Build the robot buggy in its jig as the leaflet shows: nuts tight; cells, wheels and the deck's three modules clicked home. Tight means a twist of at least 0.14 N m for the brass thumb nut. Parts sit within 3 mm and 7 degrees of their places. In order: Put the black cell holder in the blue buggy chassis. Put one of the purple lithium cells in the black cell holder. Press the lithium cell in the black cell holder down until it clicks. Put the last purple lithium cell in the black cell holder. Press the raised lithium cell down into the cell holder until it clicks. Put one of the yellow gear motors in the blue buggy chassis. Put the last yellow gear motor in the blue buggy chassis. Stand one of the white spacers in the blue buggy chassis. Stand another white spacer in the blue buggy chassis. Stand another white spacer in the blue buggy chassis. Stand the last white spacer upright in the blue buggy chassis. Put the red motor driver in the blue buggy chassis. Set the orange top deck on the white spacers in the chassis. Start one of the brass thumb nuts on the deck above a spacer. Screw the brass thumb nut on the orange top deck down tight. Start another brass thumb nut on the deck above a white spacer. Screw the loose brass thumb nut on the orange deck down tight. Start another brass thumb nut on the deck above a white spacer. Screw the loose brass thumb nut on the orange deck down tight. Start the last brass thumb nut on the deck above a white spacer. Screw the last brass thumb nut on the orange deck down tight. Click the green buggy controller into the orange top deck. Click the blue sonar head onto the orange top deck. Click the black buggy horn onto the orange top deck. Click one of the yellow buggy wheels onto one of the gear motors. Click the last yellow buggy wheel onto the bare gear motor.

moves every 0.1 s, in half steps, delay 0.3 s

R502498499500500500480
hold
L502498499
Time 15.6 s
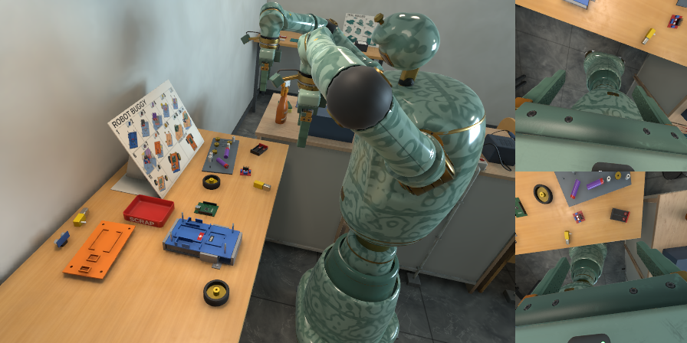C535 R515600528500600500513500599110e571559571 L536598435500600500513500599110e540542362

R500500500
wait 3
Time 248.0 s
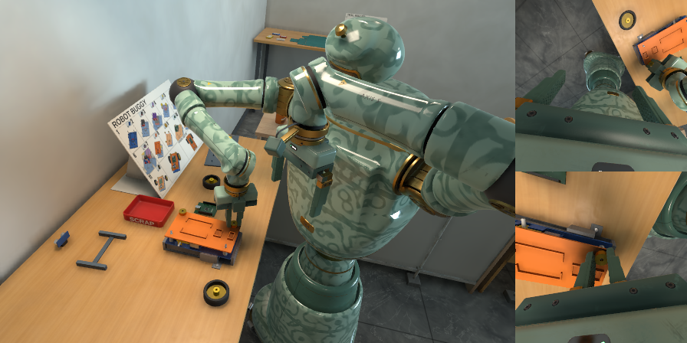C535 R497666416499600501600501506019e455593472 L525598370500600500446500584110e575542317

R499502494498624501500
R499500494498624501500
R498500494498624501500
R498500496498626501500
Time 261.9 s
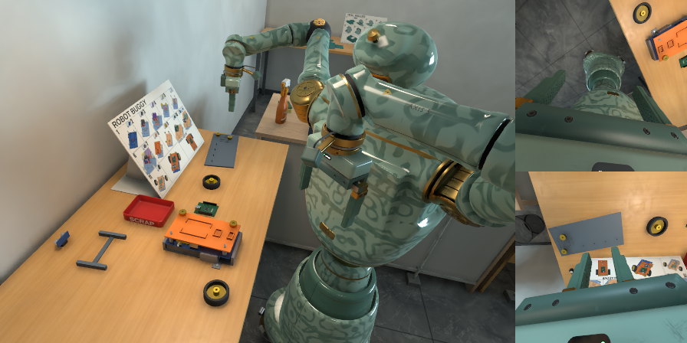C535 R486631534499600499505499400033e557557542 L538598365500600500446500584110e588542311

R497604580502458499500
R496604578502458499500
R497602573500460500500
R498594566501464502500
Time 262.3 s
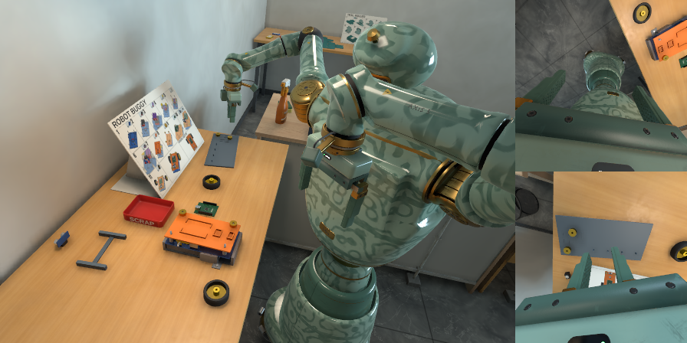C535 R485655553500600499538499407033e550565546 L538598365500600500446500584110e588542311

R498572551503472501500
R498544531503482501500e483532505
R500520515e493520503
R500506504
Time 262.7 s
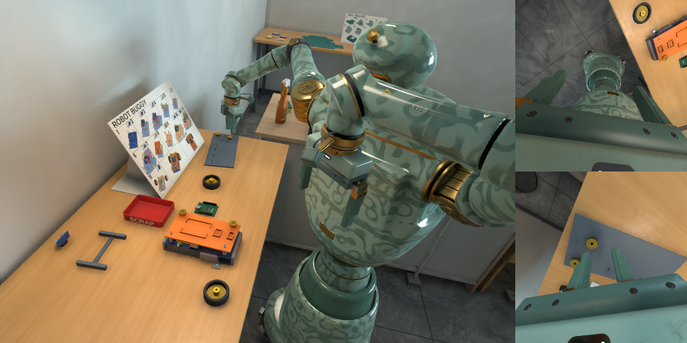C535 R484672565500600499558499419033e543575548 L538598365500600500446500584110e588542311

hold
hold
R500512500
R498522501
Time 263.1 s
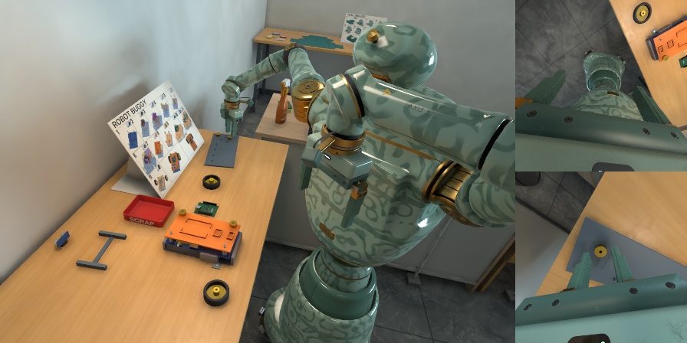C535 R484674566500600500560500420033e542578549 L538598365500600500446500584110e588542311

R498526501500498500500
R500522500
R500512500
hold
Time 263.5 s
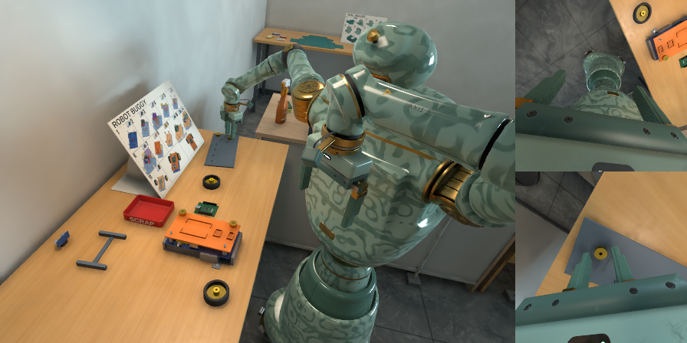C535 R484678566500600500560500420033e540580549 L538598365500600500446500584110e588542311

hold
R500498500500500500467
hold
hold
hold
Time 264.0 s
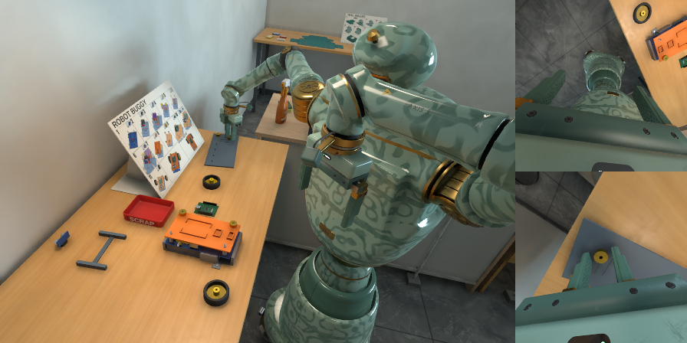C535 R484679566500600500560500420033e539580549 L538598365500600500446500584110e588542311

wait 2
R502492499
R501482497
R498466481500492500500
R493454457500480500500
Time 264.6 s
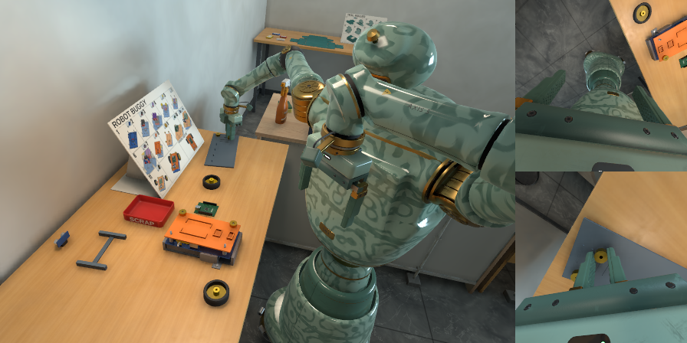C535 R484679566500600500560500420020e540580549 L538598365500600500446500584110e588542311

R485454419500460500500e509470496
R478458388500442500500e498472494
R476464373499436498500e484478494
R476470367499434498500e473484494
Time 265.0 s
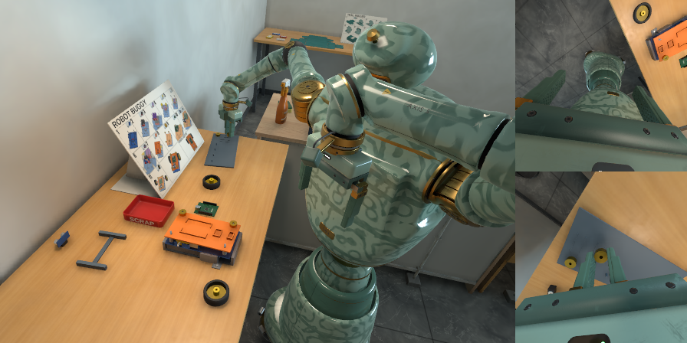C535 R482670554499600500575501434020e542574548 L538598365500600500446500584110e588542311

R474476368499434498500e461494495
R475480365500434500500e449502493
R475482365498434501500e440512491
R475484365497434499500e433522490
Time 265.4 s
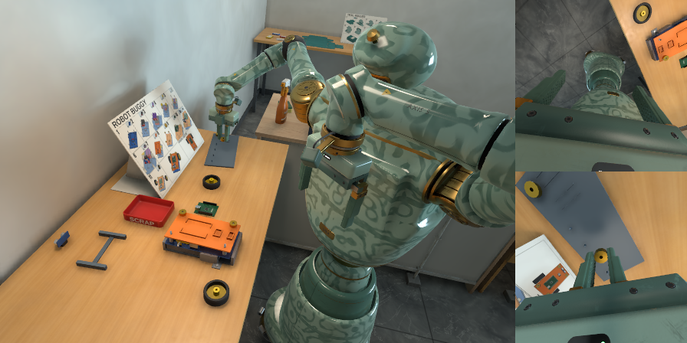C535 R476663527500600501597500476020e537571547 L538598365500600500446500584110e588542311

R474486368499434498500
R475488365500434500500
R475490365500434500500
R474490363498434501500
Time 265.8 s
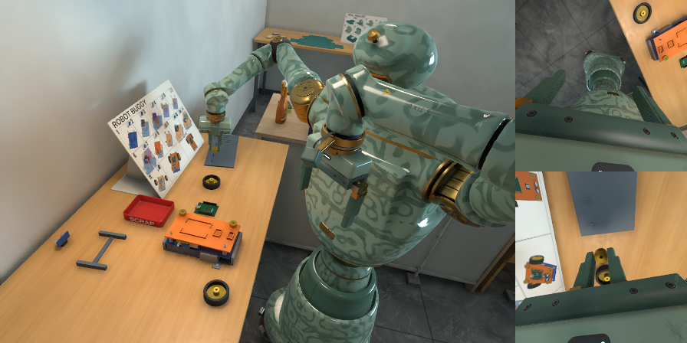C535 R471660499500600501597500524020e522575544 L538598365500600500446500584110e588542311

R474490368498434501500
R476492367500434500500
R475494365500434500500
R475496365500436500500e411564399
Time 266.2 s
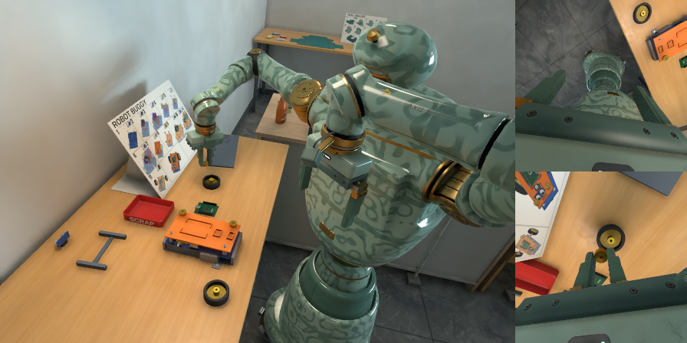C535 R466658471500600500574500567020e502588536 L538598365500600500446500584110e588542311

R474496363498434501500
R474496363498432501500
R476500367500434500500
R476502367500434500500
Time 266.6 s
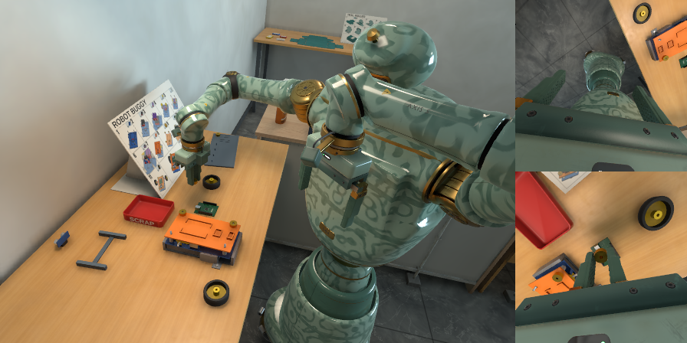C535 R461657446500600500541500591020e483602515 L538598365500600500446500584110e588542311

R476504369498436501500
R478504379498440501500
R483504409498456501500
R488504442498470501500
